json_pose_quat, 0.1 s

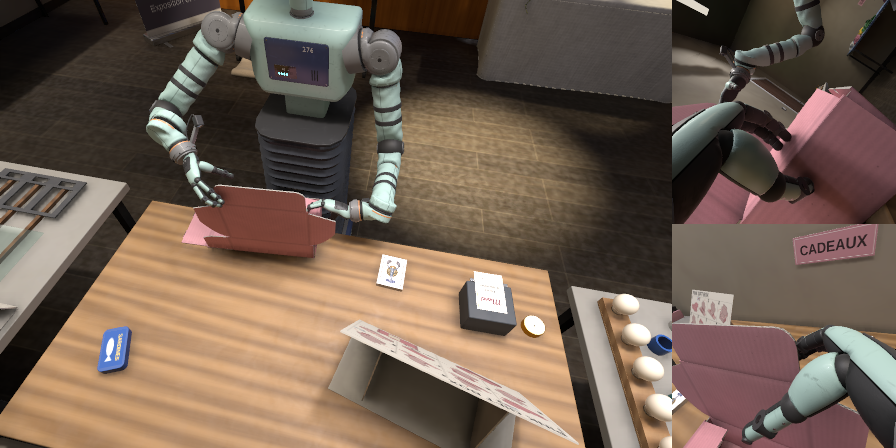R 513 -80 1051, -9 81 -58, 99 11 0, 80, tips 12 -7 104, 18 86 105, 4 85 105. L 408 123 862, 21 -65 -73, -1 74 -67, 44, tips 13 -11 104, 18 -68 105, 3 -68 105. Base. Camera 1068 286 1689, -62 -9 -78, -19 98 4
{"right": {"position": [0.513, -0.080, 1.051], "rotation": [0.342, -0.591, -0.663, -0.308], "gripper": 0.080, "thumb": [0.012, -0.007, 0.104], "index": [0.018, 0.086, 0.105], "middle": [0.004, 0.085, 0.105]}, "left": {"position": [0.408, 0.123, 0.862], "rotation": [0.098, -0.043, 0.928, -0.357], "gripper": 0.044, "thumb": [0.013, -0.011, 0.104], "index": [0.018, -0.068, 0.105], "middle": [0.003, -0.068, 0.105]}, "base": [0.000, 0.000, 0.000]}

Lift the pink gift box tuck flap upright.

{"right": {"position": [0.477, -0.085, 1.056], "rotation": [0.355, -0.570, -0.678, -0.297], "gripper": 0.079, "thumb": [0.013, -0.007, 0.105], "index": [0.018, 0.086, 0.104]}, "left": {"rotation": [0.099, -0.043, 0.928, -0.356], "gripper": 0.043, "thumb": [0.013, -0.012, 0.104], "index": [0.018, -0.065, 0.105], "middle": [0.003, -0.067, 0.105]}}
